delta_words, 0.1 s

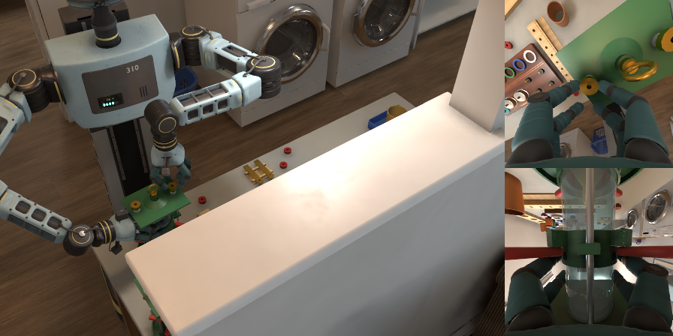R -280 1188 989, 79 27 55, -57 0 82, 67, tips 19 -41 130, 19 43 131, -19 39 131, -19 -37 131. L -233 1100 1042, 0 100 0, -100 0 -4, 22, tips 18 19 131, 19 -19 131, -19 -15 130, -19 14 129. Base. Camera 1343, -1 71 70, 100 2 0

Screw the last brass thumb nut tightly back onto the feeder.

R right 0 tipaway 0 close 15t500532492i505449483m505453482r505545483 L right 10 near 2 cw 34 close 17t500485494i500523490m500517492r500482492 B500500500
